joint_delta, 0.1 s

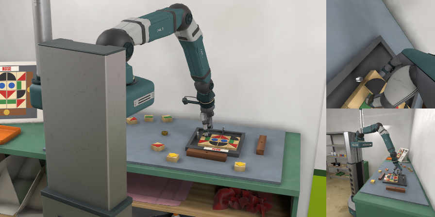R joints 6 75 77 8 -24, 643 -59 48, -25 -22 -94, 92 24 -31, 29, tips 15 17 125, 15 77 125, 6 43 74. Torso joints 859. Base. Camera -1081 -833 821, 82 47 -33, 51 -86 2

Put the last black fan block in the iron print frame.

R502498506496498499t500500500i500499500m500500500 B500500500
